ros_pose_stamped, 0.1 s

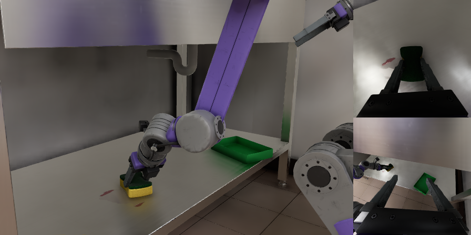R 357 -241 605, 74 32 -59, 26 -95 -18, 80. L 621 191 227, 62 -27 -74, -41 -91 0, 44. Camera 9 803 612, 60 -77 -23, -79 -61 1
right_pose: {position: {x: 0.3571, y: -0.2411, z: 0.6054}, orientation: {x: -0.887, y: -0.081, z: -0.433, w: 0.140}}
right_gripper: {position: 0.0800}
left_pose: {position: {x: 0.6215, y: 0.1915, z: 0.2271}, orientation: {x: 0.912, y: -0.194, z: 0.353, w: 0.074}}
left_gripper: {position: 0.0440}

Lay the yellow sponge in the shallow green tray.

right_pose: {position: {x: 0.3573, y: -0.2410, z: 0.6053}, orientation: {x: -0.887, y: -0.081, z: -0.432, w: 0.140}}
left_pose: {position: {x: 0.6358, y: 0.2089, z: 0.2252}, orientation: {x: 0.912, y: -0.194, z: 0.352, w: 0.075}}
left_gripper: {position: 0.0423}
